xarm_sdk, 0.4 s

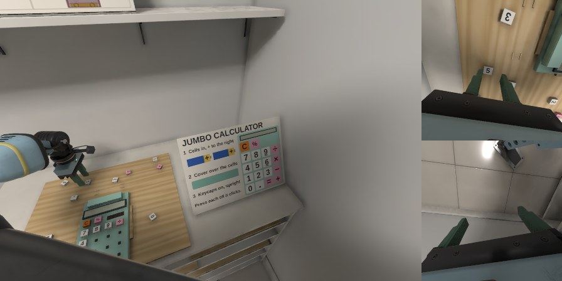R 40 -337 445, 1 0 -100, 62 79 0, 110. L 422 629 855, 1 -1 -100, -91 -41 0, 38. Base. Head 12 41. Camera 114 18 1438, 74 16 -66, 21 -98 0
right.set_servo_cartesian([40.3, -337.5, 444.8, 179.8, 0.2, 141.7])
right.set_gripper_position(850)
left.set_servo_cartesian([422.1, 628.7, 854.9, -179.8, -0.5, -65.8])
left.set_gripper_position(297)
base.move(0.0, 0.0, 0.0)
head.move(12.0, 41.0)

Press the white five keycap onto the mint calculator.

right.set_servo_cartesian([40.1, -337.5, 444.7, 179.7, 0.2, 141.7])
left.set_servo_cartesian([431.0, 635.7, 841.8, -179.7, 0.0, -66.3])
base.move(0.0, 0.1, 0.0)
